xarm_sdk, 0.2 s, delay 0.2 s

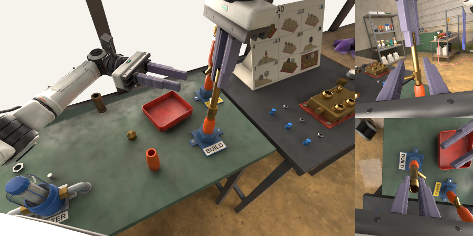R 492 -12 249, 0 0 -100, 80 60 0, 17. L 511 88 212, -18 -98 3, -98 18 0, 40. Base. Head 12 50. Camera 145 16 503, 63 13 -77, 21 -98 0
right.set_servo_cartesian([491.6, -12.0, 249.1, 179.9, 0.1, 126.8])
right.set_gripper_position(115)
left.set_servo_cartesian([511.3, 88.2, 212.0, 9.6, -88.5, 69.8])
left.set_gripper_position(265)
base.move(0.0, 0.0, 0.0)
head.move(12.0, 50.0)

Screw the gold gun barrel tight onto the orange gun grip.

right.set_servo_cartesian([491.1, -11.2, 248.0, 180.2, 0.0, 83.3])
right.set_gripper_position(215)
left.set_servo_cartesian([511.4, 88.3, 212.0, 8.4, -88.5, 71.0])
